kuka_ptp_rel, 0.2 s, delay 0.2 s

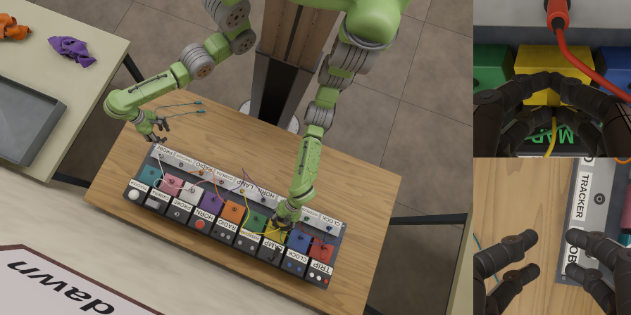R joints 33 -15 86 28 76 -148 22, 432 -348 168, -6 34 -94, 98 18 0, 24, tips 18 -20 147, 18 20 147, -18 20 147, -18 -20 147. L joints 7 -12 38 77 31 -92 -70, 568 244 83, 45 0 -89, 0 100 0, 0, tips 18 2 146, 18 -7 146, -18 -7 146, -18 11 147. Torso joints 784. Base. Camera 653 86 1237, -23 -10 -97, -40 92 0

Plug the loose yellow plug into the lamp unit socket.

R: GRIP(23.8)
L: PTP_REL {A1 -0.05, A2 -0.08, A3 -0.32, A4 -0.07, A5 -0.26, A6 0.61, A7 -0.23}
